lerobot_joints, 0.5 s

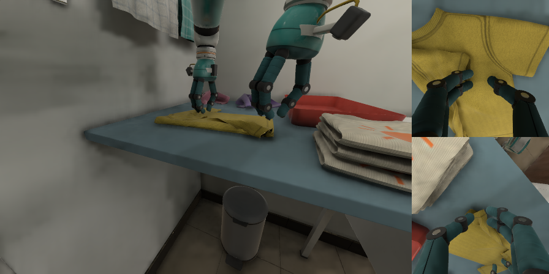R joints 101 42 -63 97 90 -93 -48, 483 -22 69, 2 9 -100, -57 82 7, 21, tips 0 -20 145, 12 18 147, -12 19 147. L joints 122 -3 120 48 -102 -86 137, 649 172 31, -2 2 -100, 90 -43 -3, 25, tips 0 21 145, 12 -20 147, -12 -21 147. Torso joints 432. Base. Head 17 23. Camera 191 27 123, 88 27 -39, 29 -96 0
{"right_j1.pos": 101.5, "right_j2.pos": 42.4, "right_j3.pos": -62.8, "right_j4.pos": 97.1, "right_j5.pos": 90.2, "right_j6.pos": -93.3, "right_j7.pos": -48.4, "right_grip.pos": 17, "right_thumb_x.pos": 0.0, "right_thumb_y.pos": -19.6, "right_thumb_z.pos": 145.2, "right_index_x.pos": 11.5, "right_index_y.pos": 18.5, "right_index_z.pos": 146.8, "right_middle_x.pos": -11.5, "right_middle_y.pos": 18.7, "right_middle_z.pos": 146.5, "left_j1.pos": 121.9, "left_j2.pos": -3.2, "left_j3.pos": 120.2, "left_j4.pos": 47.6, "left_j5.pos": -102.2, "left_j6.pos": -86.0, "left_j7.pos": 136.7, "left_grip.pos": 20, "left_thumb_x.pos": 0.0, "left_thumb_y.pos": 21.3, "left_thumb_z.pos": 145.4, "left_index_x.pos": 11.5, "left_index_y.pos": -20.4, "left_index_z.pos": 146.6, "left_middle_x.pos": -11.5, "left_middle_y.pos": -20.6, "left_middle_z.pos": 146.6, "t1.pos": 431.8, "forward.pos": 0.0, "left.pos": 0.0, "turn_left.pos": 0.0, "pan.pos": 17.1, "tilt.pos": 23.0}

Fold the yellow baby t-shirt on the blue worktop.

{"right_j1.pos": 103.7, "right_j2.pos": 39.4, "right_j3.pos": -63.5, "right_j4.pos": 87.5, "right_j5.pos": 89.9, "right_j6.pos": -95.4, "right_j7.pos": -70.6, "right_grip.pos": 17, "right_thumb_x.pos": 0.0, "right_thumb_y.pos": -20.0, "right_thumb_z.pos": 145.1, "right_index_x.pos": 11.5, "right_index_y.pos": 18.9, "right_index_z.pos": 146.8, "right_middle_x.pos": -11.5, "right_middle_y.pos": 18.5, "right_middle_z.pos": 146.6, "left_j1.pos": 122.8, "left_j2.pos": -2.5, "left_j3.pos": 119.6, "left_j4.pos": 47.1, "left_j5.pos": -101.7, "left_j6.pos": -86.5, "left_j7.pos": 134.9, "left_grip.pos": 18, "left_thumb_x.pos": 0.0, "left_thumb_y.pos": 20.4, "left_thumb_z.pos": 145.7, "left_index_x.pos": 11.5, "left_index_y.pos": -19.8, "left_index_z.pos": 146.9, "left_middle_x.pos": -11.5, "left_middle_y.pos": -19.8, "left_middle_z.pos": 146.9, "t1.pos": 431.8, "forward.pos": 0.0, "left.pos": 0.0, "turn_left.pos": 0.0, "pan.pos": 17.2, "tilt.pos": 22.9}
